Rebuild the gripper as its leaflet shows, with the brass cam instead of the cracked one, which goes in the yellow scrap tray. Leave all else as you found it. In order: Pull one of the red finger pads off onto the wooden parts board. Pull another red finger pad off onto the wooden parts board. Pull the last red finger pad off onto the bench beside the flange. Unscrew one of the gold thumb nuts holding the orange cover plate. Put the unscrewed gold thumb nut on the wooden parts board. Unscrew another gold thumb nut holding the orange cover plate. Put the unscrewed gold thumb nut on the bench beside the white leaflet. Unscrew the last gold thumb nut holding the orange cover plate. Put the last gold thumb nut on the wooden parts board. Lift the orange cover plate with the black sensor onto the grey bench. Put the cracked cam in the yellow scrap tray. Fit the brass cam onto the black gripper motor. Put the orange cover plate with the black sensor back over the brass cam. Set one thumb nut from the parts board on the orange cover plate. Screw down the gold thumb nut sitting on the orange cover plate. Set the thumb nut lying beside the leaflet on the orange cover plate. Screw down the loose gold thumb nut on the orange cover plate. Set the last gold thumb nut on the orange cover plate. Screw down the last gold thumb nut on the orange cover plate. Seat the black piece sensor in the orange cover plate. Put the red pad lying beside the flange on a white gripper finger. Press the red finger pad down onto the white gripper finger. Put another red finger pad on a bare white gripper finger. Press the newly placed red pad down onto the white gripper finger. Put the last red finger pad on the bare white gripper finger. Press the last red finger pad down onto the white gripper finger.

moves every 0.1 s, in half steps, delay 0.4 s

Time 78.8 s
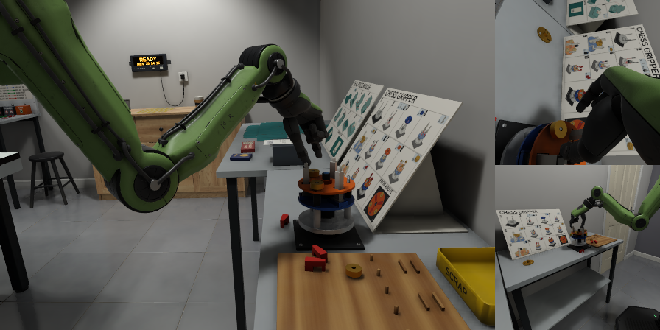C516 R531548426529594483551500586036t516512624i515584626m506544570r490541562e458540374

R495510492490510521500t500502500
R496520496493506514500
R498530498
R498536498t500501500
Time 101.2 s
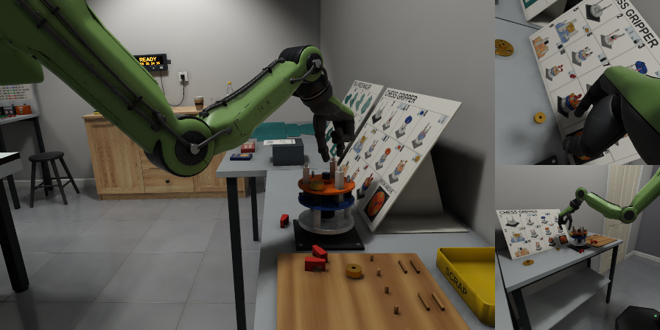C516 R544551437505600495577499563019t515523625i515571626m507543574r490540566e471531382

R467510427494512498500
R476544446494506498500
R488558469
R497548488
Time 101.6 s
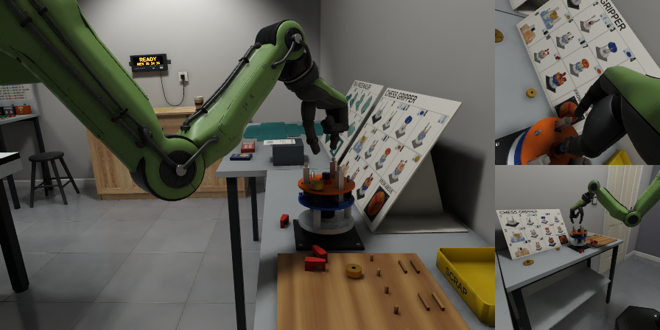C516 R535542419506599492583499555019t515523625i515571626m507543574r490540566e468536371

R500530498
hold
hold
hold
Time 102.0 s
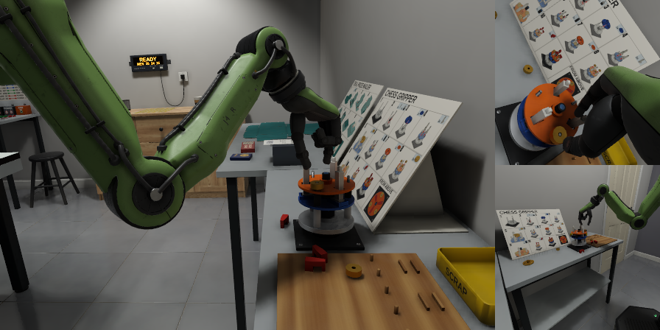C516 R530548407507599488586500550019t515523625i515571626m507543574r490540566e462541359

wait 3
R498498502
hold
hold
R500500500
R500502500
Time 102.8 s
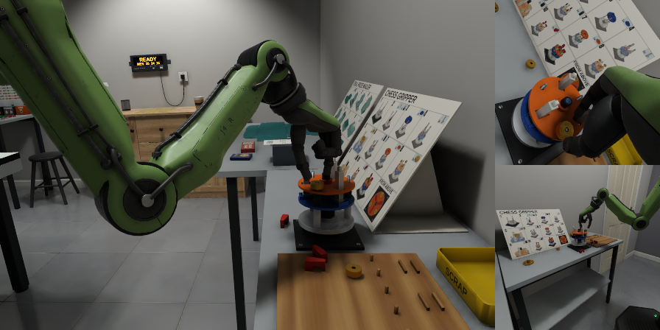C516 R530551407507599488586500550019t515523625i515571626m507543574r490540566e461542358

R500510500
R500518500500498500500
R500522500
R500520500
R500514500
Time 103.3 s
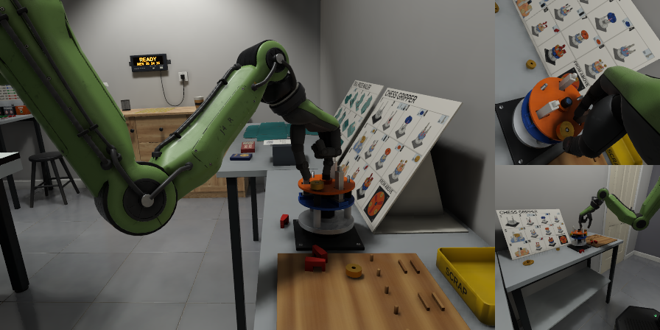C516 R530551407507599488586500551019t515523625i515571626m507543574r490540566e461542358

R500510500
hold
hold
hold
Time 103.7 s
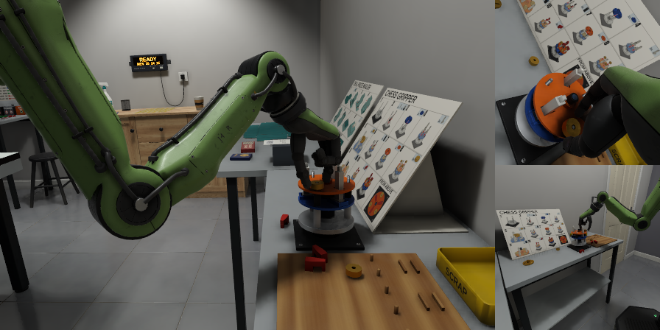C516 R530556407507599488586500551019t515523625i515571626m507543574r490540566e459543357

Rt500506500i500494500
hold
Rt500506500i500493500
Rt500505500i500493500
Rt501506498i501493498
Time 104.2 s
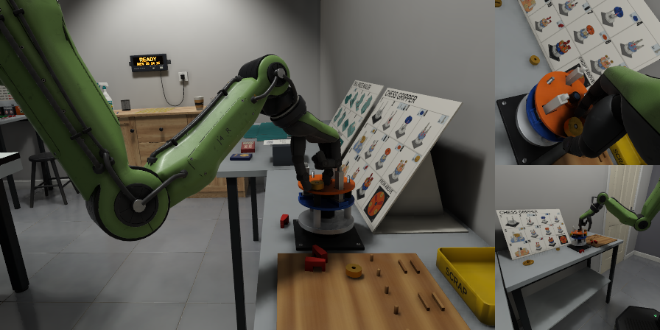C516 R530557407507599488586500551019t515523625i515571626m507543574r490540566e458543356

Rt502518494i503481493m500500498r500500498
Rt503530488i505471487m500500497r500500497
Rt503533486i506468485
Rt503533486i505468485m500500497r500500497
Rm500500497r500500497
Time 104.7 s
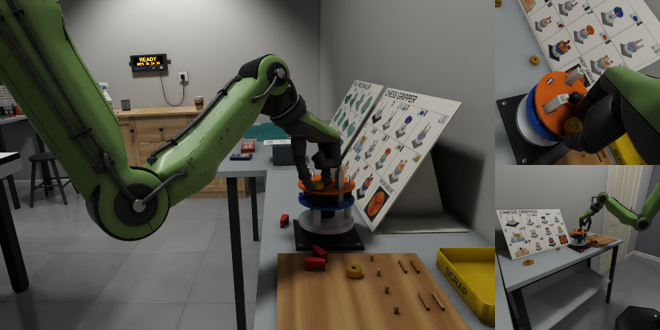C516 R530556407507599488586500551010t515528625i515565626m507543574r490540566e458543356

Ri505468485m500500497
Rt505533486m500500497r500501497
R498500502496492498500
R498500502491482491500m500500497r500501497
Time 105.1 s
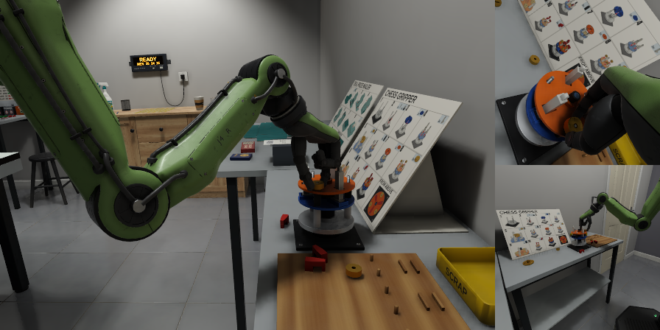C516 R530557407507599488586500551008t514530624i517563625m507543571r490540562e458543356

R496500502489474489500
R496500502487472487500m500500497r500501498
R496500502487472487500
R496500502487472487500
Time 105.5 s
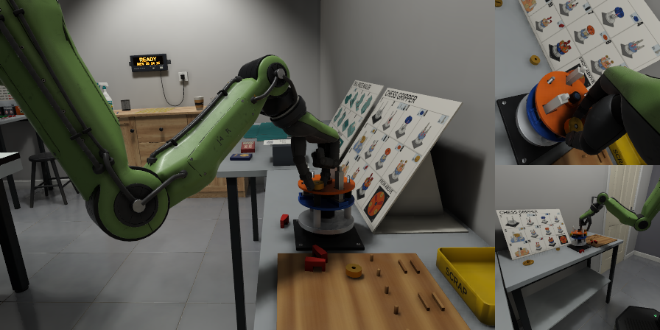C516 R530557407508599487585500553008t514530624i515563625m507544567r490541559e458543356

R496502502485474487500m500501499r500501499
R496502502485474487500
R496500502489480489500
R498500500494490494500
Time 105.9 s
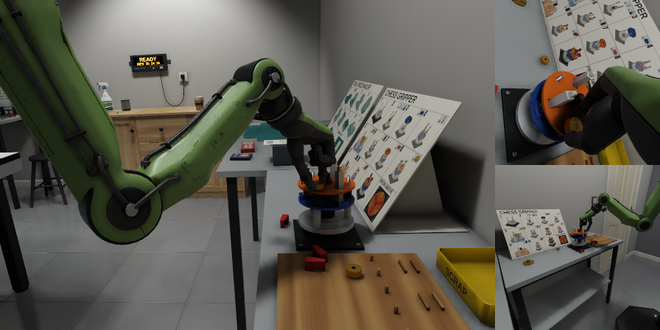C516 R530557407520596481573498568008t515530624i515563625m507544564r490542556e456544356

hold
hold
R500502500t503525490i504475490
Rt501509498i501491498
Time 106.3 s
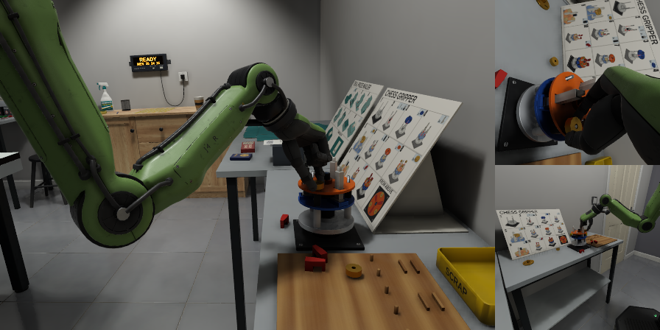C516 R530557407532592476560500580008t515530624i515563625m507545563r490543556e453545356

R500500500t500499500i500501500
R500496500t500498500i500502500
R500480502500502502500t500497500i500503500
R500464504504504502500t500496500i500503500
R500470504510514507500t500489500i500511500m500500502r500498504
R500486502513524513500i500509500m499500506r500499505
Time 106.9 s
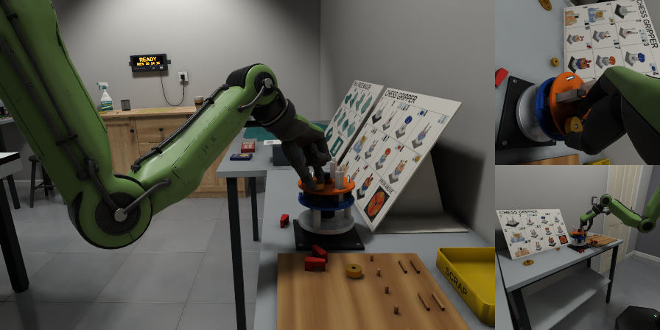C516 R529557407533591476559500581011t515529624i515565626m507545563r490543555e453545356

R502496502515528515500m499500507r500500506
R502498502517528515500m499500506r500499506
R502500502515528515500m500499505r500499505
R502498504515528515500m500499504r500498504
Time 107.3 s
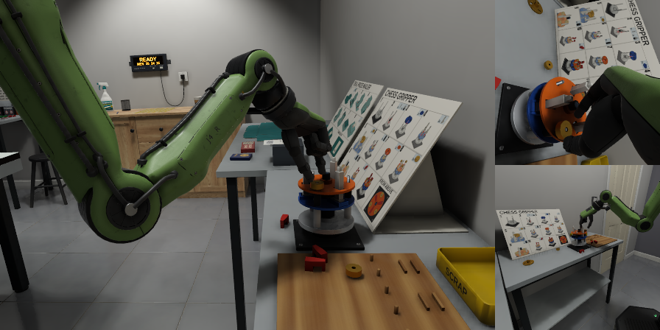C516 R529552408528593478564499577022t515522624i515572626m507545564r490542557e455544357

R502498504515530513500m500500502
R502498502515530513500t500501500m500500501
R500498502515530513500m500500501
R500498502515530513500
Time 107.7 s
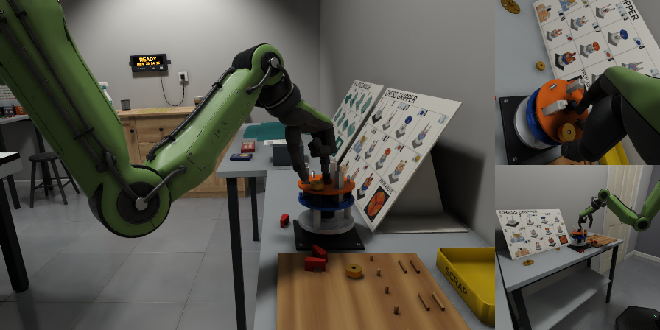C516 R529551408513598485579499561028t515517624i515576626m506544572r490541565e458543359

R500498502513530515500
R500500502513530515500
R500500502513530513500
R502500502513530513500
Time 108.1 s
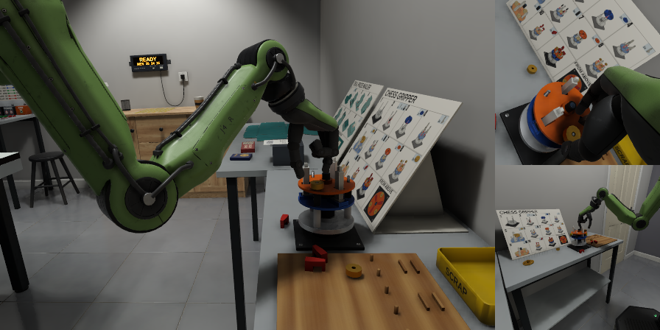C516 R529551410501600495590501543027t515517624i515576626m506543574r490540566e460542360

R502498502513532513500
R500498502513532513500
R498500502511532513500
R498502504511530513500
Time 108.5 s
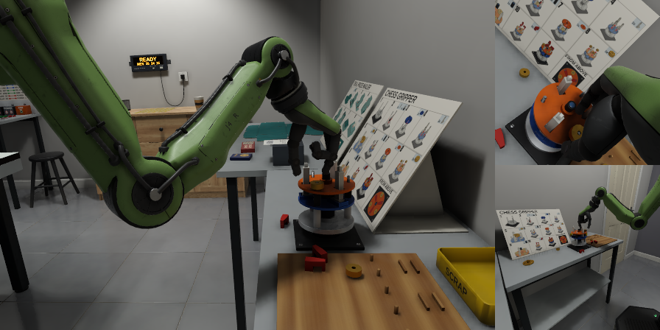C516 R528551410491599505597508522027t515517624i515576626m506543574r490540566e462541361

R498500504511532511500
R500500502511532511500
R500500502511532511500
R500500502511532511500
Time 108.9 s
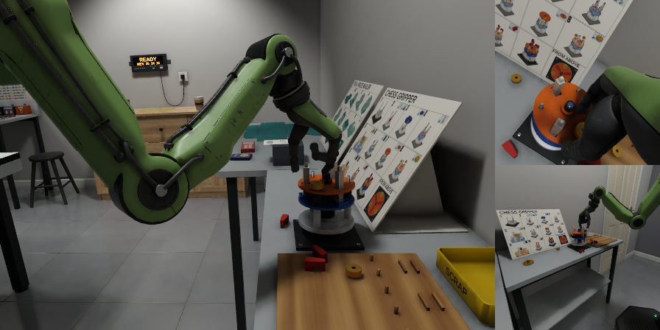C516 R528551412483597519598517497027t515517624i515576626m506543574r490540566e464540362

R498502500509532511500
R498504500509530511500
R498514502508522507500
R498522502504512504500
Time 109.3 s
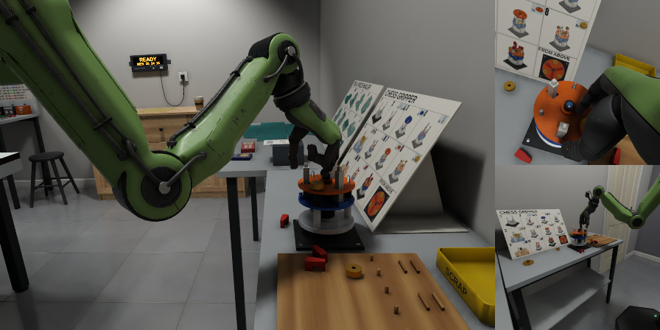C516 R528551413482594530594525479027t515517624i515576626m506543574r490540566e465540363

R498518502502504502500
hold
hold
hold
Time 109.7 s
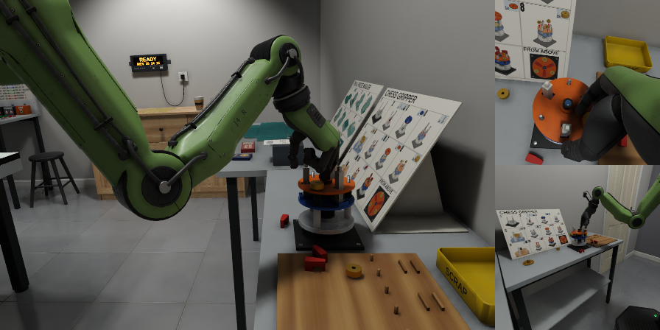C516 R527554413482590539587533463027t515517624i515576626m506543574r490540566e464540363

R484500497500496500500
R470500494500494500500
R469500490
R471502482500502500500
R478502472500508502500
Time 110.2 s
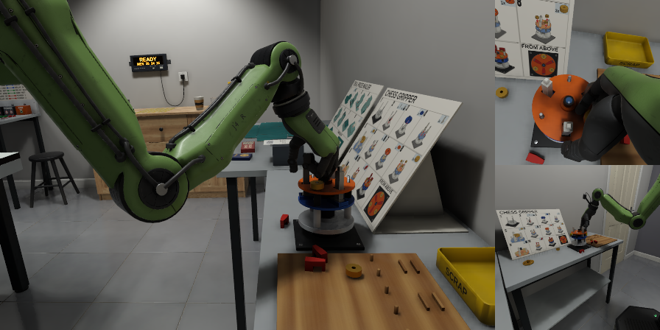C516 R527554413483590539587533462027t515517624i515576626m506543574r490540566e464540363

R488502467498514502500i497502499
R502504470498516502500
R514506475500518502500i497507500
R523504484500516502500i498509501
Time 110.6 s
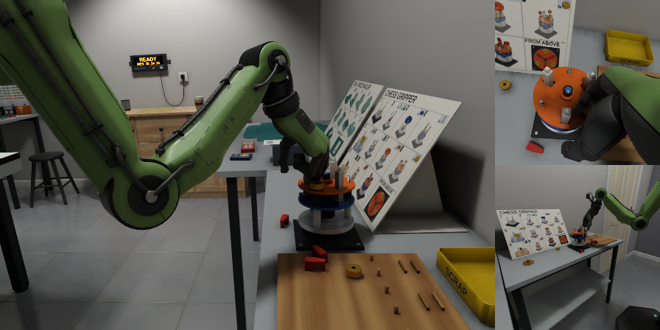C516 R522554412483590539588532465026t515518624i517574626m506543574r490540566e460542361

R529502492500512502500i498511501
R530500504500506500500i499509501
R527500514500500500500
R518500521500494500500i501500500
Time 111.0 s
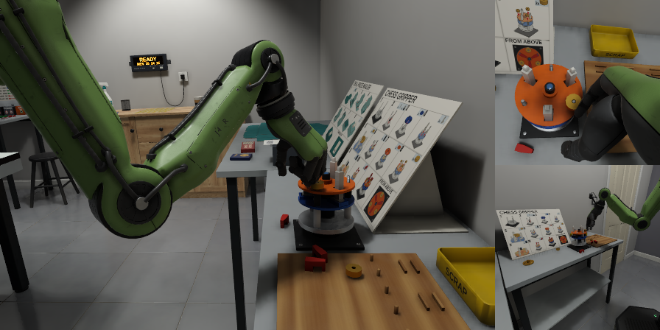C516 R521554406486590541583533456024t515518624i515570624m506543574r490540566e459542357

R508500523500488500500i501497500
R496502522500486500500i502495500
R488500521500484500500
R479500516500486500500i501493500
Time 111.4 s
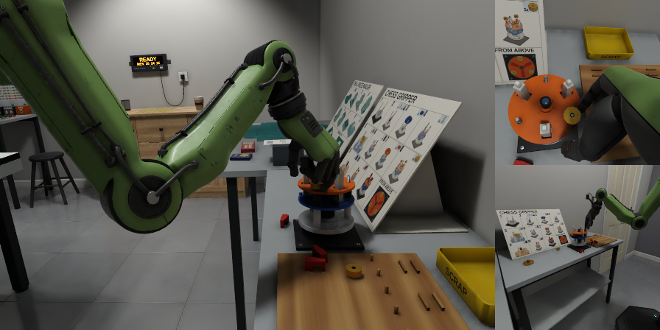C516 R527554407488590541581533451029t515518624i513581626m506543574r490540566e463541358

R471500510500488500500i501492499
R468502498i500491499
R469502486500500502500i499490499
R476500476500508502500i498493499
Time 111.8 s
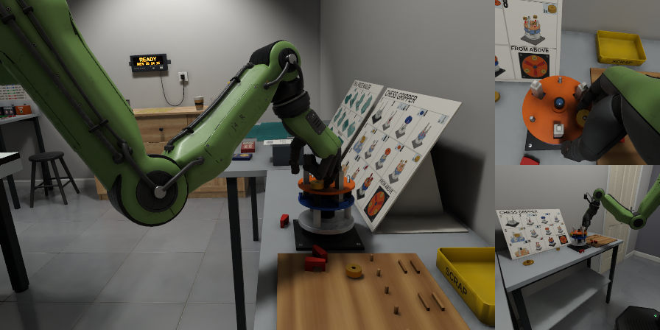C516 R527554411484590539586533461030t515518624i515582626m506543574r490540566e463541362

R484500467500514502500i498495499
R500502470500516500500i498501500
R514504477500516500500i498504501
R523502488500516502500i499505501
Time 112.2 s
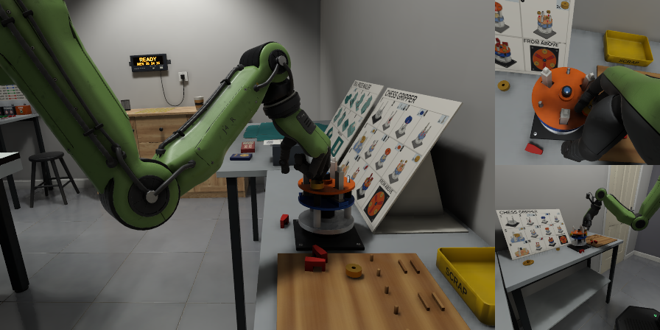C516 R522554412482590539588532465027t515518624i518576625m506543574r490540566e460542361

R526500496500512502500i499507501
R530500506i500508501
R529500514i500508501
R522500524500492498500i501506501
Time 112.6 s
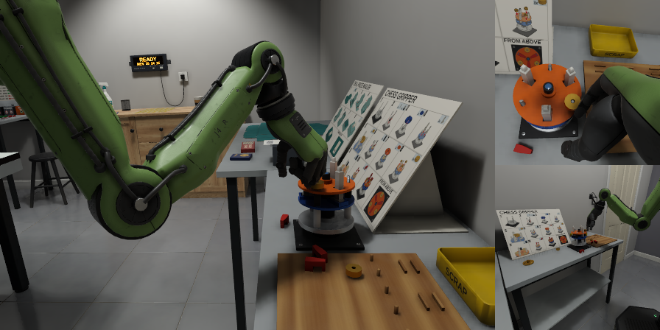C516 R522554406487590541583533454023t515518624i515569624m506543574r490540566e460542356

R510500529500488500500
R496500526500486500500i501500500
R486500523500484500500i501498500
R479500514500484500500i500496500
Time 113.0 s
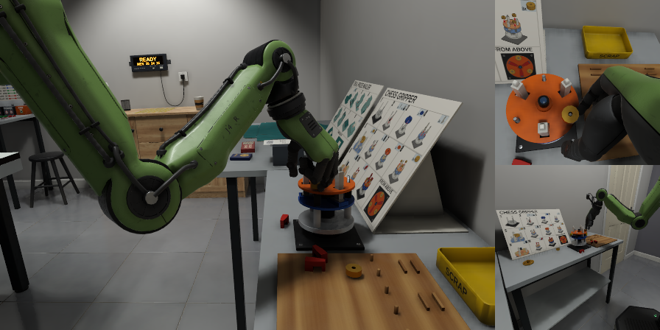C516 R527554407488590541581533451028t515518624i514579626m506543574r490540566e464540358

R473502508500488500500i500494500
R470502500i500492499
R469502490i499490499
R472502476500506502500i498488499
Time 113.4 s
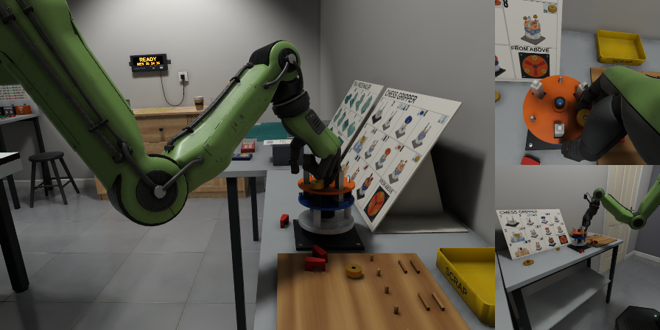C516 R527554411484590540585533459030t515518624i515583626m506543574r490540566e464540361

R482502469500514502500i497489499
R495502462498520504500i495490498
R511500467500520502500i497501499
R523502482500516500500i497503500
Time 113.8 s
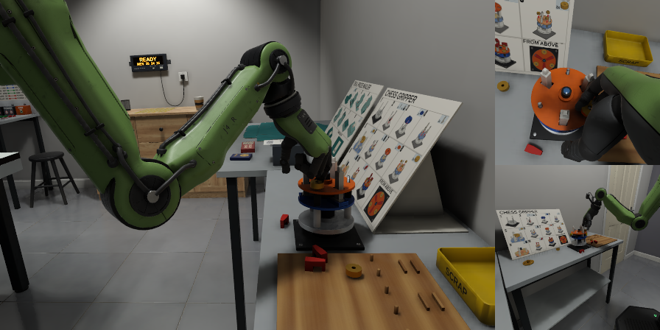C516 R523554412483590539588532465030t515518624i519582626m506543574r490540566e460542361

R528502496500512500500i498505501
R526498506i500505501
R525498514500500500500i500507501
R520500524500492500500i501505501
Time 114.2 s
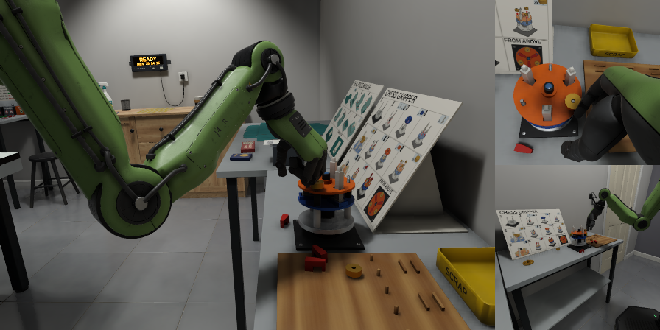C516 R521554406486590541583533455023t515518624i515569624m506543574r490540566e460542357

R512500529500488500500
R498500528500486500500
R486500523500484500500i501497500
R477500514500484500500i501496500
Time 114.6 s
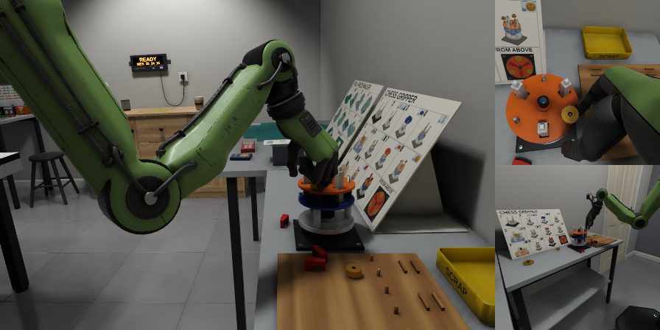C516 R526554406488590541581533451027t515518624i514576625m506543574r490540566e463541357

R471500508500488500500i500494500
R470502498i500492499
R469502486i499491499
R476500476500506500500i498493499
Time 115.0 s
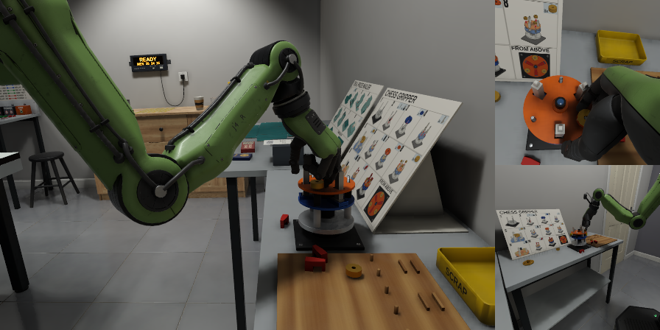C516 R527554411484590540585533459029t515518624i515581626m506543574r490540566e464540361

R484500467500514502500i497493499
R500502468500518502500i497501500
R514504475500518502500i497504500
R523504486498516502500i497506501
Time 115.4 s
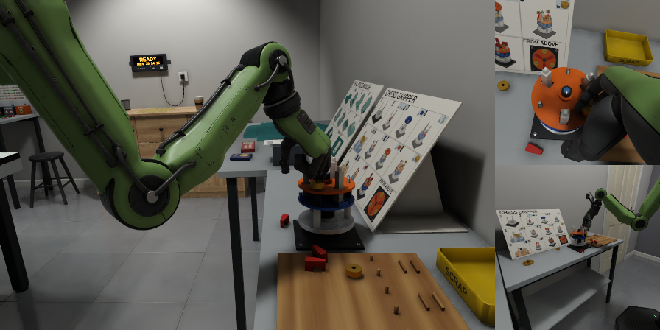C516 R522554412483590539588532465028t515518624i519579626m506543574r490540566e460542361

R526502496500512500500i498508501
R528498504i499507501
R529498514500500498500i499509501
R522500524500494500500i500506500
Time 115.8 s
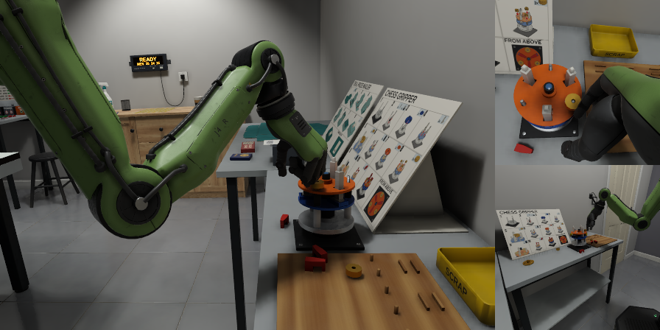C516 R521554406486590541583533455023t515518624i515568624m506543574r490540566e460542357

R512502529500488500500i501502500
R498500526500484500500i501500500
R488500521500484500500i501498500
R489500513i501496500
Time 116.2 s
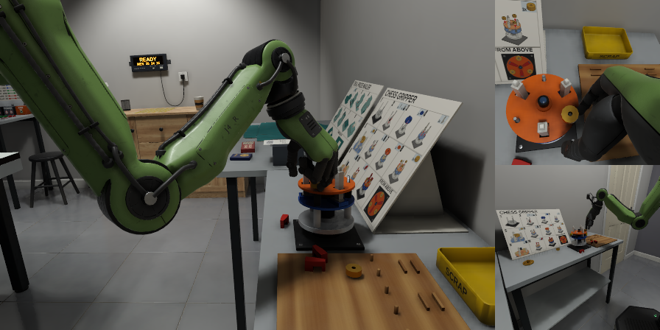C516 R526554406488590541581533451028t515518624i513578626m506543574r490540566e463541357

Ri501494500
Ri501492500
R496500502500500500500i501492499
Ri500492499
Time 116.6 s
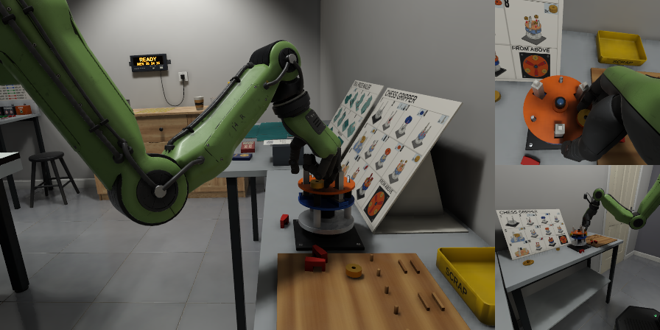C516 R527554411484590540585533459030t515518624i514583625m506543574r490540566e464540361

R496500500i500492499
Ri500492499
hold
hold
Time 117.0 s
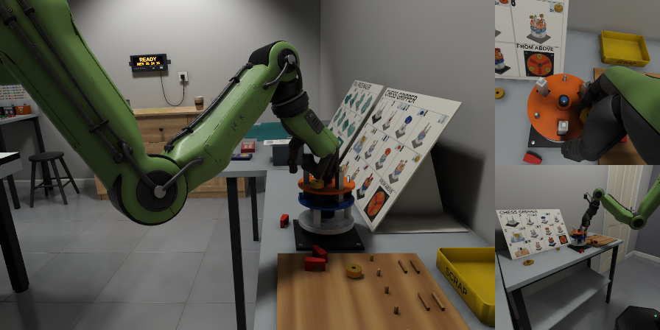C516 R527554412483590540586533461029t515518624i515580626m506543574r490540566e463540362

hold
R498498496i499494500
hold
R492498497500500500500i499495500
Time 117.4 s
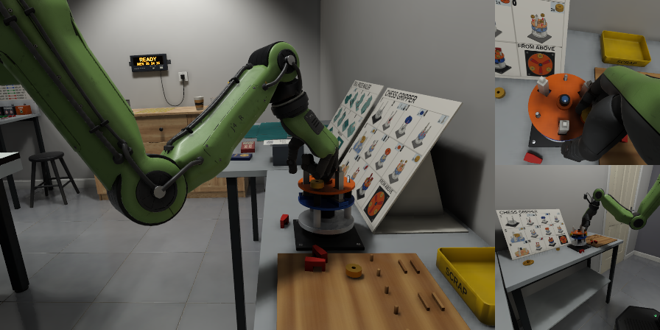C516 R527555412483590540586533461027t515518624i516577625m506543574r490540566e463540362

R480500498500494500500
R472500496500492500500
R469500490
R473500480500504502500i498498499
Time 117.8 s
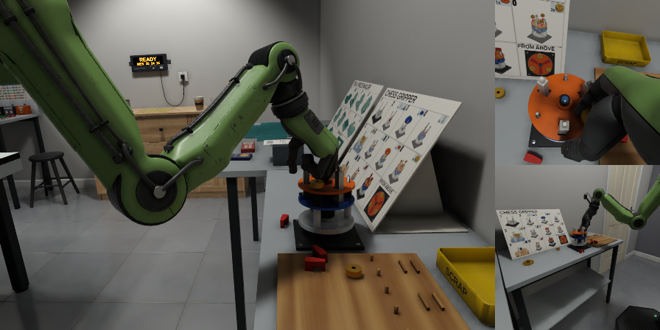C516 R527554412483590540586533461026t515518624i516575625m506543574r490540566e463540362

R484502473500510502500i498501500
R496502472500514502500i498504500
R508502477500516502500i498507501
R517504481500516502500i498509501
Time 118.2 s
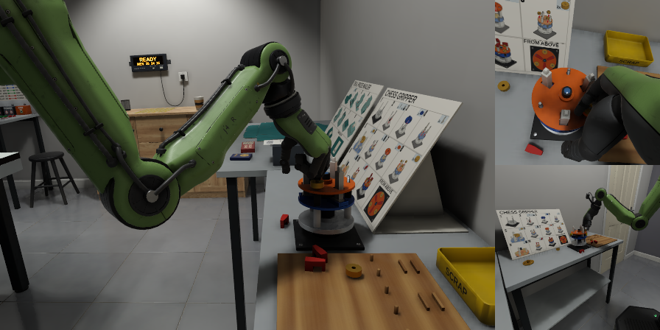C516 R522554412482590539588532465024t515518624i516570625m506543574r490540566e459542360

R525502488500514500500i498510501
R528500498500510500500i499508500
R527498508i500506500
R525498516500498500500
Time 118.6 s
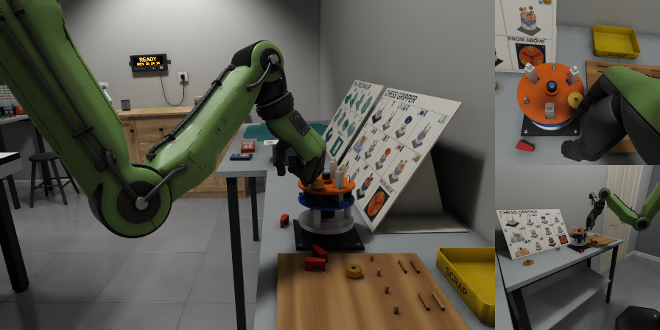C516 R521554407485590540584533457023t515518624i515568624m506543574r490540566e459542357

R516500523500490500500i501501500
R504500524500486500500i501499500
R492500523500484500500
R483500519500486500500i501497500
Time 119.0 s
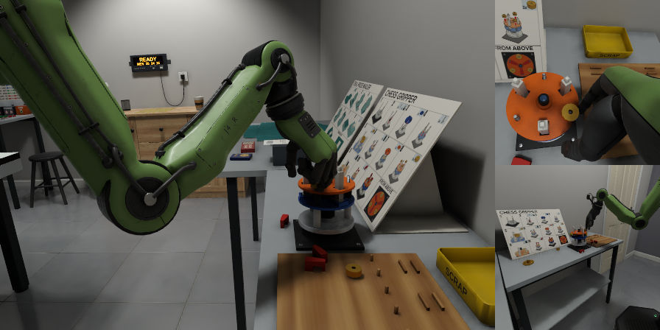C516 R526554406488590541581533451028t515518624i513579625m506543574r490540566e463541357

R475500512500488500500i501494500
R470502504500490500500i501492500
R468502494i500490500
R471502484500502502500i499488500
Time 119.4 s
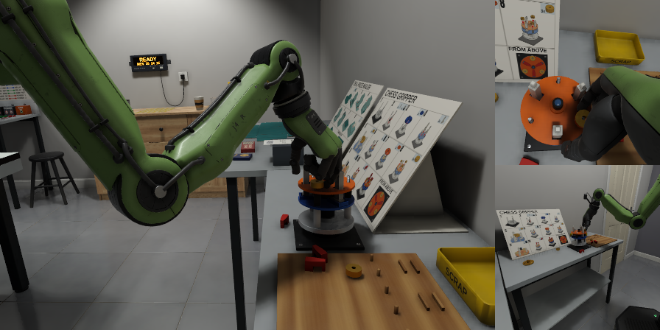C516 R527554411484590539585533459030t515518624i514583625m506543574r490540566e463540362

R476502472500510502500i497487499
R487500465500516502500i497490499
R503502464500520502500
R518502477500518502500i498503500
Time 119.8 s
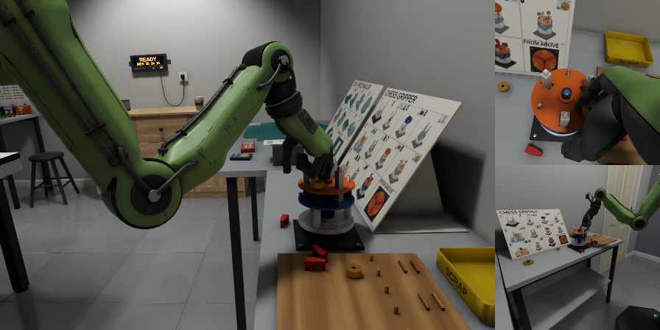C516 R523554412482590539588532465031t515518624i518583626m506543574r490540566e461542361

R527502490500514502500i497505500
R526500502500510500500i499507500
R527498508i500509501
R527498518500496498500i500509501
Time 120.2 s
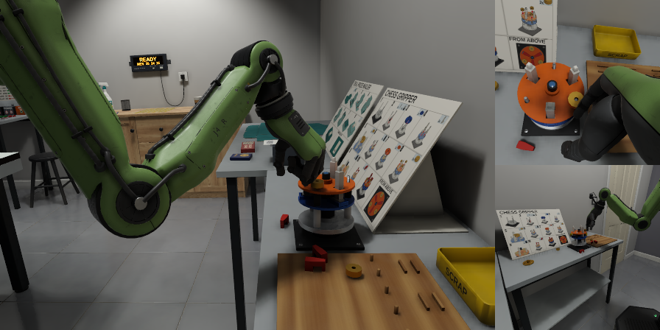C516 R520554407486590540584533457023t515518624i516568625m506543574r490540566e459543357

R522500528500490498500i501506501
R508502531500486500500
R492500525500484500500
R481500519500484500500i501498500
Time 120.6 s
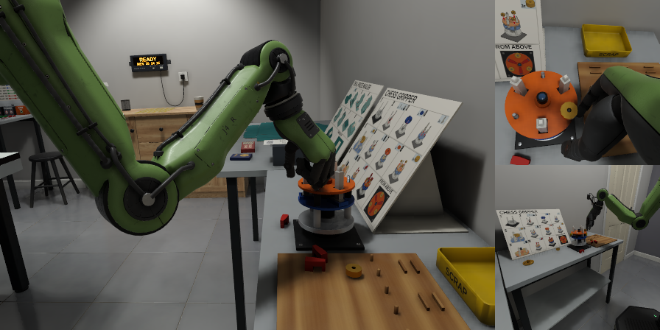C516 R526554406488590541581533451027t515518624i514576625m506543574r490540566e463541358

R475500510500488500500i500497500
R472502504500492500500i500493500
R468502494i499491500
R469502484500502502500i498489499
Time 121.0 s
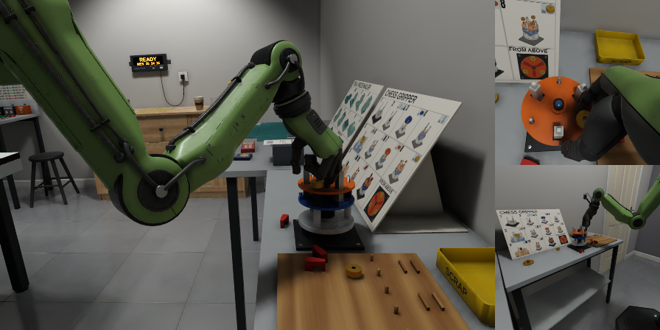C516 R527554411484590540585533458029t515518624i515581626m506543574r490540566e464540361

R474502472500510502500i498486499
R487502465498516502500i496490498
R503502462498520502500i496498499
R518504473500520502500i497503500
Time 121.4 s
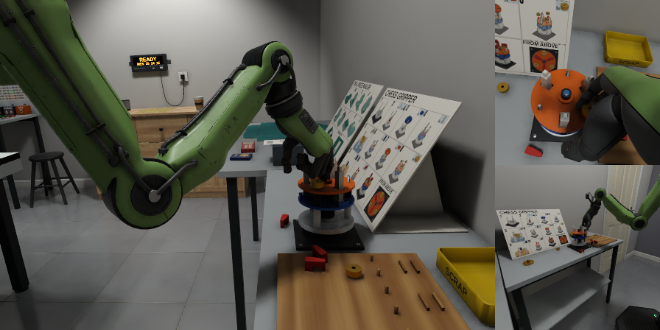C516 R523554412483590539588532465032t515518624i518586626m506543574r490540566e461542361

R527504484500520502500i498505501
R525500492500516500500i500505501
R512496495i500505501
R502498496500502500500i501503500
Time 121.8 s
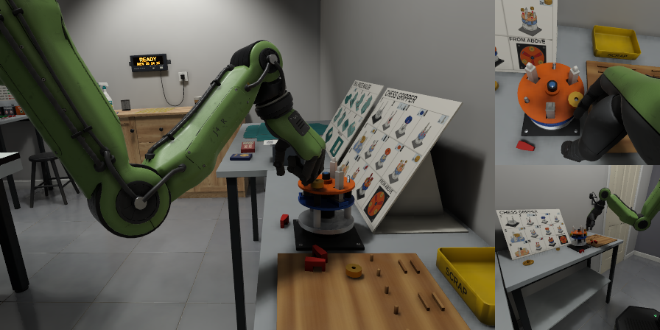C516 R520554407486590540584532457023t515518624i516569624m506543574r490540566e459543357

hold
hold
R502486502498496500500t500505500i500495500
R504474502496490498500i500495500
